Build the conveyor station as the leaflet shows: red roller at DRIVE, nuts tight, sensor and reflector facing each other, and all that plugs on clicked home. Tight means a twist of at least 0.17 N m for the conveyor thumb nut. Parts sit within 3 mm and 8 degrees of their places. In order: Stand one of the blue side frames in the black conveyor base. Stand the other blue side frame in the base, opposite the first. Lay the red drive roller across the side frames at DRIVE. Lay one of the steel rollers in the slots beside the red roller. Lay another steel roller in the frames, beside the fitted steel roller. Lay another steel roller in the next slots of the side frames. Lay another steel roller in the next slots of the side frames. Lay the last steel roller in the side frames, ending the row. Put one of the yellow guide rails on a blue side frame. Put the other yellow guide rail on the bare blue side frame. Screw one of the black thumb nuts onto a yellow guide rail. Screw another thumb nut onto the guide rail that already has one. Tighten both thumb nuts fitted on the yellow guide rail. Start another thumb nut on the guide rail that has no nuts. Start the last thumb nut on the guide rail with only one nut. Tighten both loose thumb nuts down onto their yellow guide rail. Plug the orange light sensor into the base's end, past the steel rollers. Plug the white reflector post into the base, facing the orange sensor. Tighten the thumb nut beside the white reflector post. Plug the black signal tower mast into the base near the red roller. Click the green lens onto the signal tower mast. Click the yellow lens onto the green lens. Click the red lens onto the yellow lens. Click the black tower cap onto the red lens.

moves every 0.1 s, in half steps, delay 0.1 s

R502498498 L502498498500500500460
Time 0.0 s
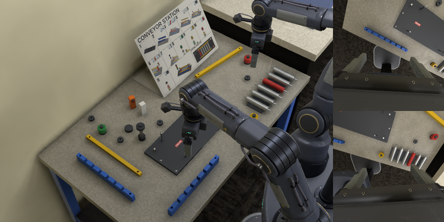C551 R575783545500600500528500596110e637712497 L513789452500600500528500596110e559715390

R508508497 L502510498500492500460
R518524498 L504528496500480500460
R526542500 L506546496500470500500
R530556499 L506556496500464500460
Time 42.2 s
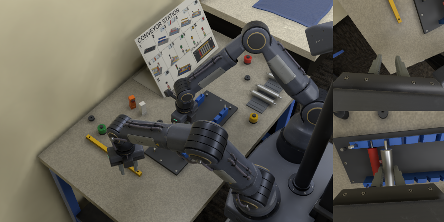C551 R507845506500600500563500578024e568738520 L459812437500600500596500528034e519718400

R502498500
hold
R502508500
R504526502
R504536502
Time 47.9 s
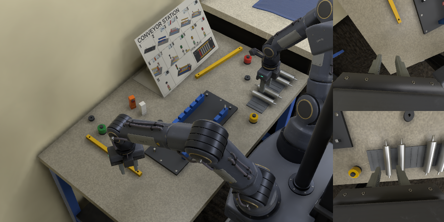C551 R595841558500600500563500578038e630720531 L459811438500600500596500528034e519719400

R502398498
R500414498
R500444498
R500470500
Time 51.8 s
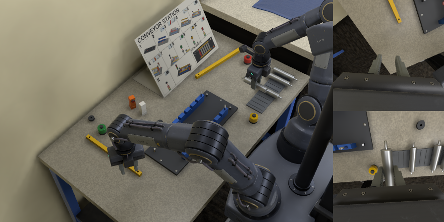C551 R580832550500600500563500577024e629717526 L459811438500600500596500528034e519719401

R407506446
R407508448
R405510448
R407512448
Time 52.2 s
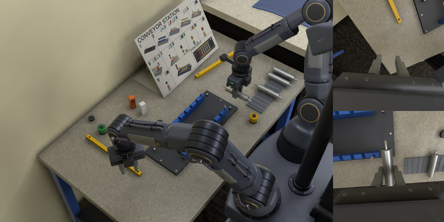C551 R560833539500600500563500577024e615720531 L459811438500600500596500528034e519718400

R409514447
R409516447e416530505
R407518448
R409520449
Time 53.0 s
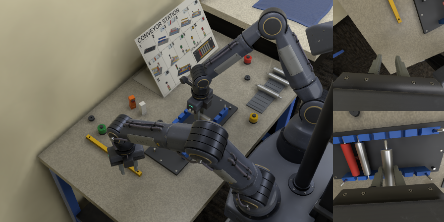C551 R520841518500600500563500577024e580732529 L459812438500600500596500528034e519718400

R477512488
R494504497
hold
hold
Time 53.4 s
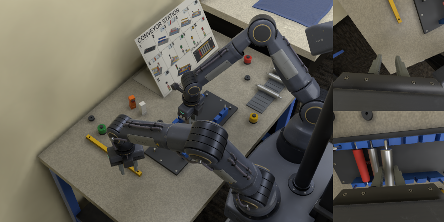C551 R514845514500600500563500577024e573736527 L459812438500600500596500528034e519718400

hold
R502516502
R502536502
R504536502
R502522500
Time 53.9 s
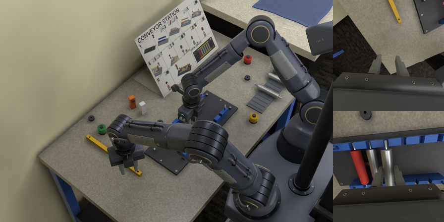C551 R514849514500600500563500577024e572738527 L459812437500600500596500528034e519718400

R502518500
R502518500
R504510500
R502502500
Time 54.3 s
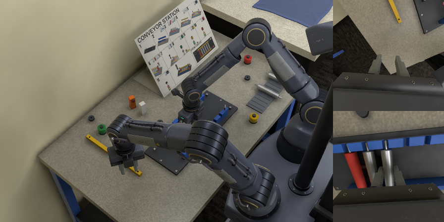C551 R514854514500600500563500577024e569740527 L459812438500600500596500528034e519718400

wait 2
R504500500500500500510
R504498500500500500508
hold
R502498500
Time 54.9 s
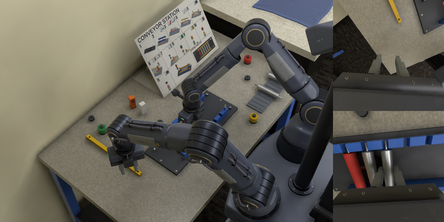C551 R514854514500600500563500577024e569741527 L459812438500600500596500528034e519718400

hold
hold
hold
hold
R502464500
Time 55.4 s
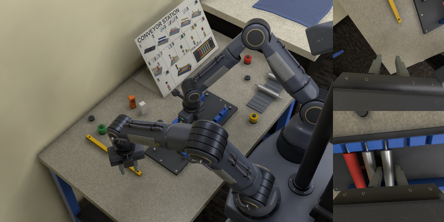C551 R514854514500600500563500577032e569741527 L459812438500600500596500528034e519718400

R502426502500500500506
R502402500e546460502
R508398501
R532416517
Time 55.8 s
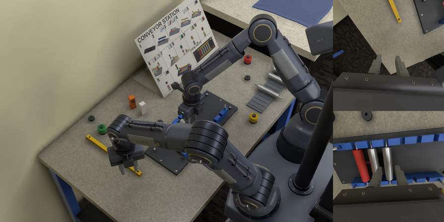C551 R514841514500600500563500577032e575735527 L459812437500600500596500528034e519718400

R559440535
R580474547
R589500553
R593516554
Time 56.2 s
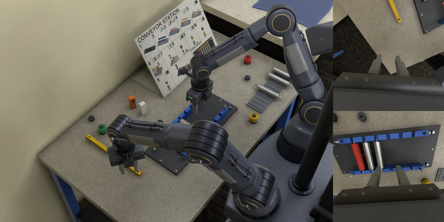C551 R524829520500600500563500577038e589726528 L459811438500600500596500528034e519718400

R593518554
R593518554
R591518555
R593518554
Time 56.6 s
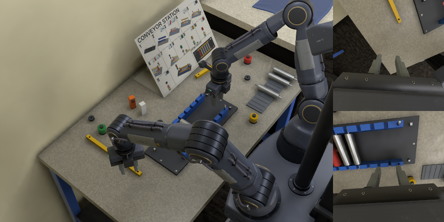C551 R543832532500600500563500577038e603723532 L459811438500600500596500528034e519718400

R591518553
R593518554
R591518555
R591518553
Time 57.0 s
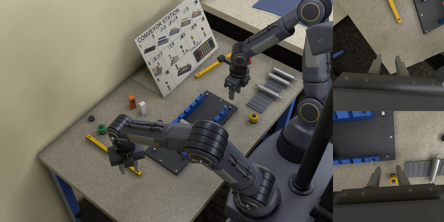C551 R563836544500600500563500577038e616721533 L459811438500600500596500528034e519718400

R593518554
R591516553
R593518554
R589518551
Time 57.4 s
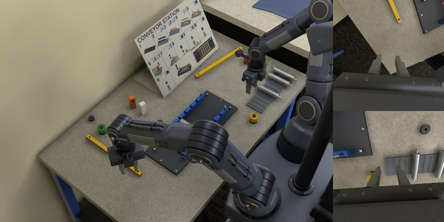C551 R582840555500600500563500577038e626721533 L459811438500600500596500528034e519718400

R584518549
R568518540
R551518530
R529512516
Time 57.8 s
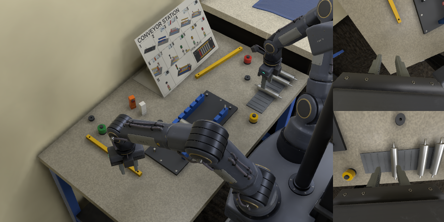C551 R599844565500600500563500577038e631722534 L459811438500600500596500528034e519719400

hold
hold
hold
hold
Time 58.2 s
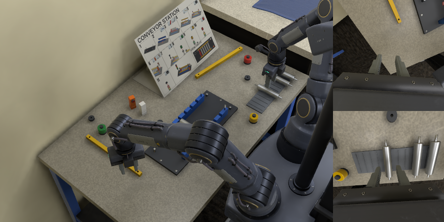C551 R602846567500600500563500577038e632723535 L459811438500600500596500528034e519719401

hold
R500498498
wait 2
R500500498
hold
R502506498
R502540498e493522533
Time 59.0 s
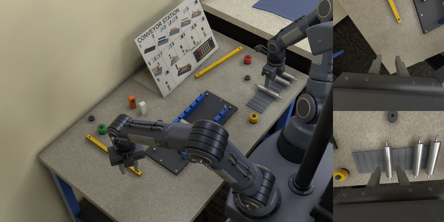C551 R602846567500600500563500577038e632723535 L459811438500600500596500528034e519718400

R502574498
R500570496
R500540498
R502516498
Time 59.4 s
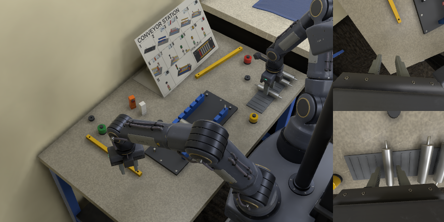C551 R602858567500600499563500577038e628729544 L459811438500600500596500528034e519719400

hold
hold
R502498500500500500462
hold
hold
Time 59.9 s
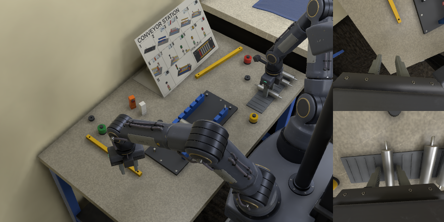C551 R602860567500600500563500577038e627730545 L459811438500600500596500528034e519718400

hold
hold
hold
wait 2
R502462498
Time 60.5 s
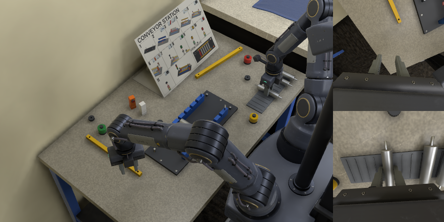C551 R602860567500600500563500577024e627730545 L459811438500600500596500528034e519719400

R502422498
R500398498
R500394498
R500390500
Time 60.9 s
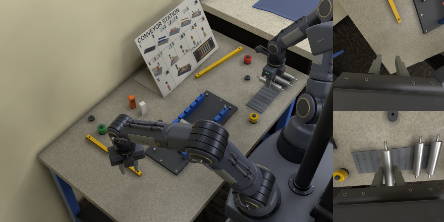C551 R602844567500600500563500577024e633723535 L459811438500600500596500528034e519718400

R500390498
R493392493
R481402488
R451436472
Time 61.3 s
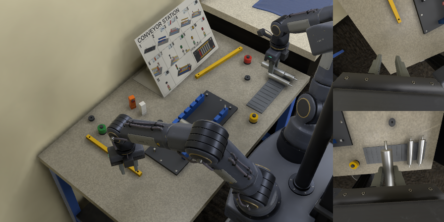C551 R601821566500600500563500577024e639715519 L459811438500600500596500528034e519719401

R426474458
R414508451
R414526451
R411534449
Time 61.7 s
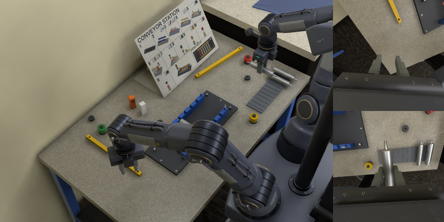C551 R585818557501600500563500577024e638715518 L459811438500600500596500528034e519719401

R414534451
R413534449
R409534447
R412532451
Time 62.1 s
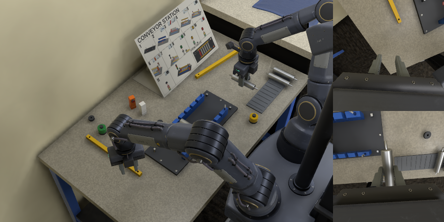C551 R566825547501600500563500577024e627718528 L459811438500600500596500528034e519718400

R414534451
R416534451e418530531
R413534449
R414532451
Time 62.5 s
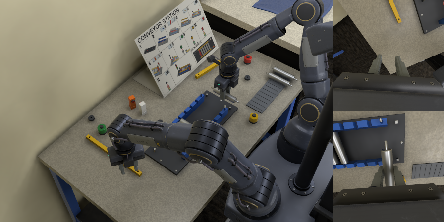C551 R547833537501600500563500577024e610724535 L459811438500600500596500528034e519718400

R411534449
R414532451
R422530454
R439528463
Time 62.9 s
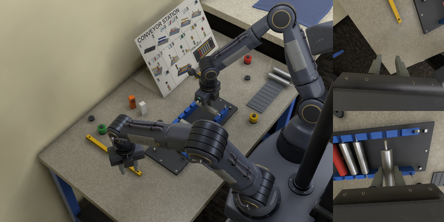C551 R528840527501600500563500577024e591731536 L459812438500600500596500528034e519718400

R456526474
R477516488
hold
R502498500
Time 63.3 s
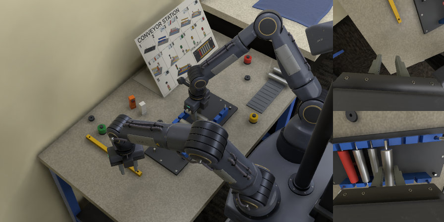C551 R520845522500600500563500577024e580737534 L459812438500600500596500528034e519718400

hold
hold
R502498500
hold
R502498502
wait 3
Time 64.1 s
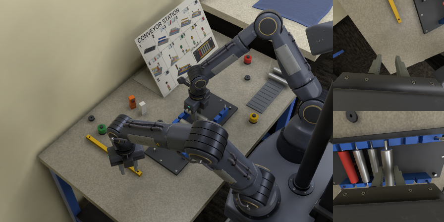C551 R520845522500600500563500577024e580737534 L459812438500600500596500528034e519718400

R504518500
R504536500
R504536500
R502522500
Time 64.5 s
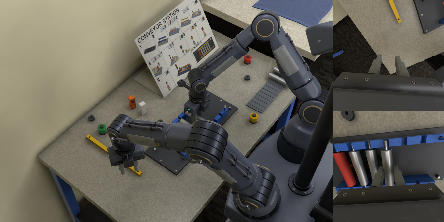C551 R520850522500600500563500577024e578738535 L459812438500600500596500528034e519718400

R502518500
R502518500
R502512500
hold
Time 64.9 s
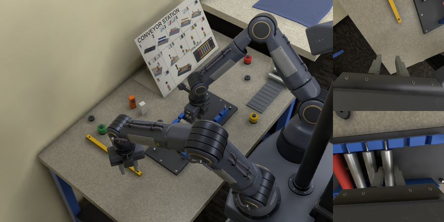C551 R520854522500600500563500577024e575741535 L459812438500600500596500528034e519718400

hold
R502498502500500500510
R502498502500500500508
hold
hold
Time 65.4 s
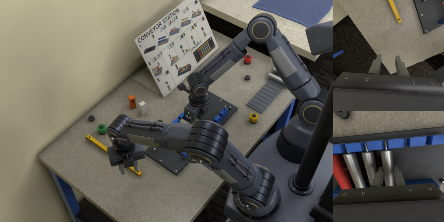C551 R520854522500600500563500577024e575741535 L459812438500600500596500528034e519718400

hold
hold
hold
hold
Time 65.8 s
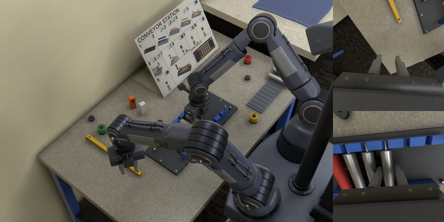C551 R520854522500600500563500577032e575741535 L459812438500600500596500528034e519718400

hold
hold
R502462500e518488504
R504426500500500500506
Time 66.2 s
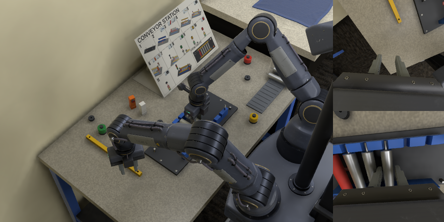C551 R520854522500600500563500577032e575741535 L459812438500600500596500528034e519718400

R517406509
R534414517
R559446537
R583480553
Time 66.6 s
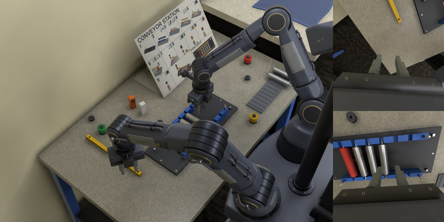C551 R525836525500600500563500577038e586733535 L459812437500600500596500528034e519718400

R596502562
R596508562
R595510560
R593510560
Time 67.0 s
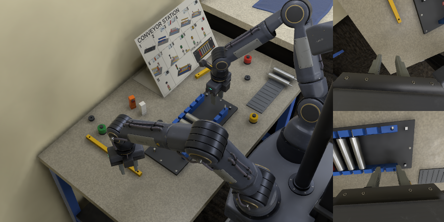C551 R544836538500600500563500577038e602727537 L459811438500600500596500528034e519718400

R595510560e569492508
R595510560
R593510560
R593510560
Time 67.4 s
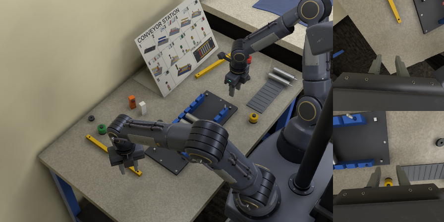C551 R564839550500600500563500577038e616725539 L459811438500600500596500528034e519718400

R595510560
R593510560
R593510558
R591510559
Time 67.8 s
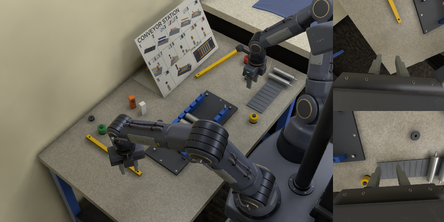C551 R583841563500600499563500577038e628724537 L459811438500600500596500528034e519718400

R591508561
R593508560
R591510557
R589510555502500500500
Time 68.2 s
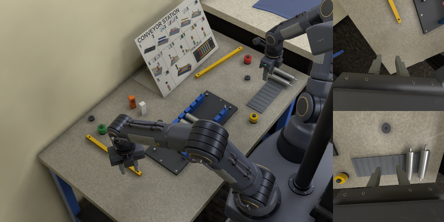C551 R603843576500600499563500577038e635725537 L459811438500600500596500528034e519718400

R570512544
R553514532
R527510516
hold
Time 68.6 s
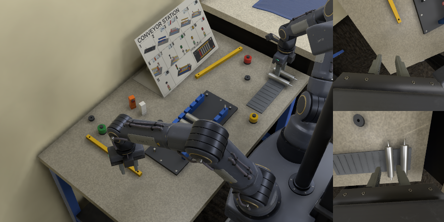C551 R616846585500600500563500577038e640727539 L459811438500600500596500528034e519718400

hold
hold
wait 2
R500498498
hold
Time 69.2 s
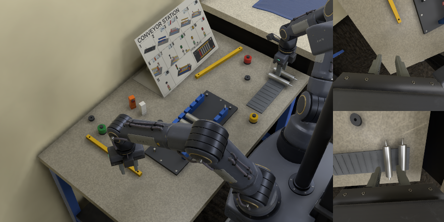C551 R617846585500600500563500577038e640728540 L459811438500600500596500528034e519718401

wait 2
R500540496e504524528
R500578496e498544550
R502574496
R500538498
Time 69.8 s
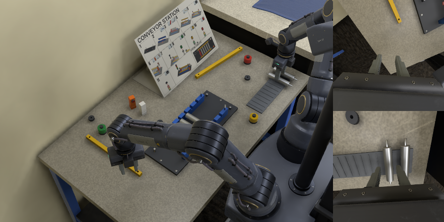C551 R616855584500600500563500577038e640732545 L459811438500600500596500528034e519718400

R502514498
hold
hold
R500498498500500500462
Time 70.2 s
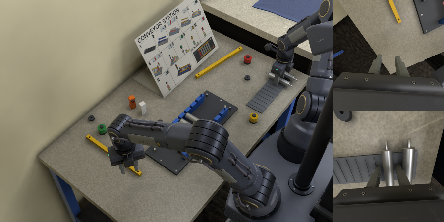C551 R616860584500600500563500577038e639735548 L459811438500600500596500528034e519718400

hold
hold
hold
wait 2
R500500498
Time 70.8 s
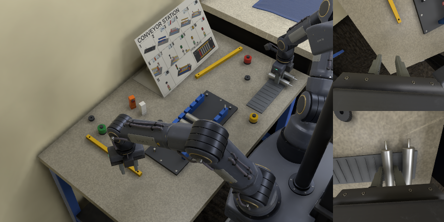C551 R617860585500600500563500577024e639735548 L459811438500600500596500528034e519718401

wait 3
R500464498
R500428498
R491406493
R478410482
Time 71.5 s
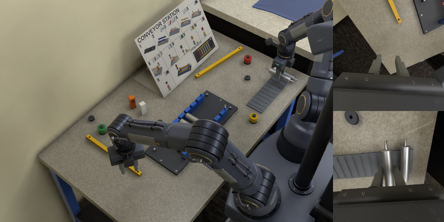C551 R616850584500600500563500577024e640731544 L459811438500600500596500528034e519718401

R449434466
R424464452
R413486445
R411494443
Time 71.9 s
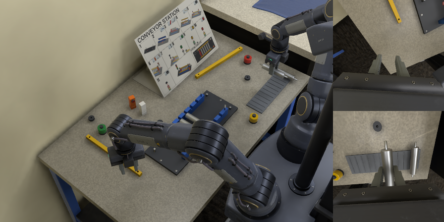C551 R604839577501600500563499577024e638723535 L459811438500600500596500528034e519718400

R411498441
R409498441
R411496443
R411496443
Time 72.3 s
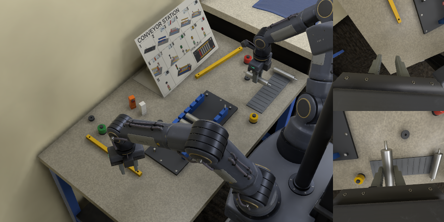C551 R584838565501600500563499577024e631723535 L459811438500600500596500528034e519718401

R411498443e457512518
R411496443
R411496443
R409496441
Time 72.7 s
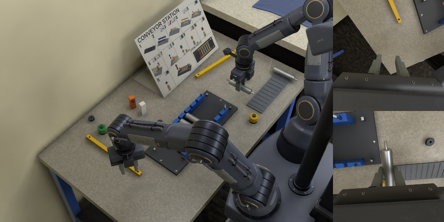C551 R565838553501600500563500577024e621725538 L459811438500600500596500528034e519719400

R411496443
R409496443
R409496441
R411498443
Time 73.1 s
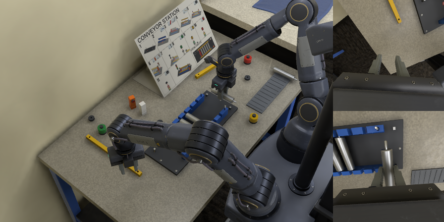C551 R545837541501600500563499577024e607728539 L459811438500600500596500528034e519719400

R415502445
R421510448
R449528466
R481544488e463530511
